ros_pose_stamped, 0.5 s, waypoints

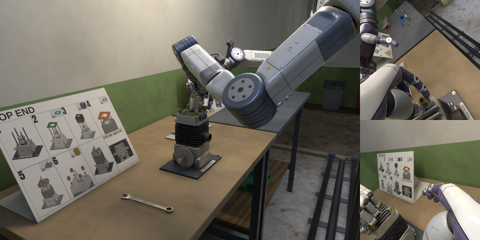R 490 -161 252, -8 82 -57, 100 9 0, 96, tips 15 -20 119, 21 114 120, 4 115 121, -13 115 118, -28 112 97. L 461 -5 215, 0 0 -100, 25 97 0, 0, tips 4 -37 125, 26 -55 125, 7 -45 69, -10 -41 62, -22 -41 56. Base. Camera 269 975 469, 26 -92 -29, -96 -28 0
right_pose: {position: {x: 0.4902, y: -0.1612, z: 0.2515}, orientation: {x: -0.596, y: -0.655, z: -0.313, w: 0.343}}
right_gripper: {position: 0.0960}
right_thumb: {thumb_x: 0.0147, thumb_y: -0.0201, thumb_z: 0.1186}
right_index: {index_x: 0.0212, index_y: 0.1139, index_z: 0.1198}
right_middle: {middle_x: 0.0038, middle_y: 0.1145, middle_z: 0.1208}
right_ring: {ring_x: -0.0128, ring_y: 0.1148, ring_z: 0.1175}
right_little: {little_x: -0.0280, little_y: 0.1122, little_z: 0.0966}
left_pose: {position: {x: 0.4611, y: -0.0055, z: 0.2147}, orientation: {x: 0.128, y: 0.992, z: -0.001, w: 0.001}}
left_gripper: {position: 0.0000}
left_thumb: {thumb_x: 0.0041, thumb_y: -0.0367, thumb_z: 0.1249}
left_index: {index_x: 0.0260, index_y: -0.0548, index_z: 0.1251}
left_middle: {middle_x: 0.0069, middle_y: -0.0446, middle_z: 0.0691}
left_ring: {ring_x: -0.0101, ring_y: -0.0409, ring_z: 0.0623}
left_little: {little_x: -0.0217, little_y: -0.0410, little_z: 0.0557}
base: {forward: 0.0000, left: 0.0000, turn_left: 0.000}

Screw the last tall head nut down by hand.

right_pose: {position: {x: 0.4902, y: -0.1609, z: 0.2516}, orientation: {x: -0.596, y: -0.655, z: -0.313, w: 0.343}}
right_thumb: {thumb_x: 0.0156, thumb_y: -0.0205, thumb_z: 0.1187}
right_index: {index_x: 0.0212, index_y: 0.1140, index_z: 0.1192}
right_middle: {middle_x: 0.0038, middle_y: 0.1150, middle_z: 0.1211}
right_little: {little_x: -0.0280, little_y: 0.1125, little_z: 0.0970}
left_pose: {position: {x: 0.4610, y: -0.0055, z: 0.2145}, orientation: {x: 0.128, y: 0.992, z: -0.001, w: 0.001}}
left_gripper: {position: 0.0061}
left_thumb: {thumb_x: 0.0166, thumb_y: -0.0328, thumb_z: 0.1240}
left_index: {index_x: 0.0154, index_y: -0.0593, index_z: 0.1247}
left_middle: {middle_x: 0.0069, middle_y: -0.0446, middle_z: 0.0683}
left_ring: {ring_x: -0.0101, ring_y: -0.0409, ring_z: 0.0625}
left_little: {little_x: -0.0214, little_y: -0.0410, little_z: 0.0557}
base: {forward: -0.0001, left: -0.0002, turn_left: 0.000}
